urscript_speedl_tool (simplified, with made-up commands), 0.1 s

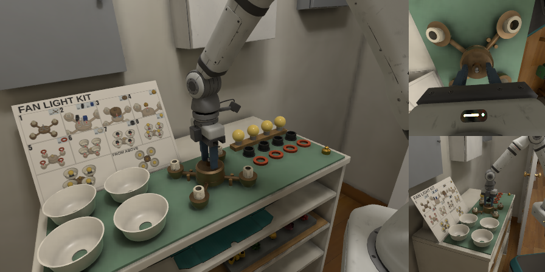R -11 352 575, 0 100 0, 47 0 -88, 42. Base. Camera 429, -3 43 90, 100 7 0

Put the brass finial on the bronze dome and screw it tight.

speedl(in_tool([0.051, 0.004, -0.120, 0.00, -0.01, -0.09]), a=5)
rq_move(157)
set_base([0.000, 0.000, 0.00])
